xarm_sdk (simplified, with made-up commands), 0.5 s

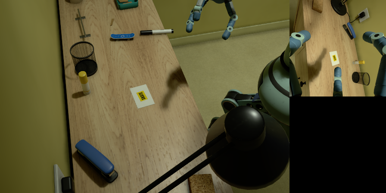R 232 279 267, -10 85 -52, 95 25 21, 107, tips 0 -64 147, 52 30 147, -52 30 147. Camera 42 890 769, 32 -51 -80, -85 -53 0
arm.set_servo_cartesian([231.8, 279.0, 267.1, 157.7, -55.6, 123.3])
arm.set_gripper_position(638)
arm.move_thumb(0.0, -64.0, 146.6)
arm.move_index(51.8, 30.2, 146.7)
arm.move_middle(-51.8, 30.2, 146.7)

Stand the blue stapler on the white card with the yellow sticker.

arm.set_servo_cartesian([254.0, 337.8, 246.4, 145.8, -42.7, 147.2])
arm.set_gripper_position(467)
arm.move_thumb(0.0, -48.7, 146.5)
arm.move_index(38.8, 21.9, 146.6)
arm.move_middle(-38.8, 21.9, 146.6)
